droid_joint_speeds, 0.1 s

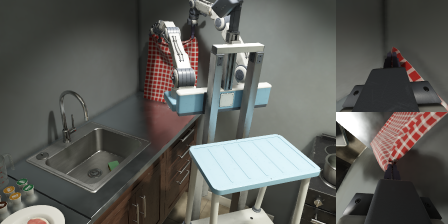R joints -16 37 45 -11 82 -72, 847 -66 1469, 32 -10 -94, 95 -2 32, 3. L joints -3 55 42 -28 20 41, 1081 178 1440, 91 11 -41, 19 -97 16, 2. Torso joints 979. Camera -1027 664 1886, 85 -26 -45, -28 -96 3

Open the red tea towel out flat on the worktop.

[-0.24, -0.06, 0.63, 0.11, -0.19, -0.06, 1.00, 0.25, -0.07, 0.15, 0.76, 0.65, -0.96, 0.98, 0.000]
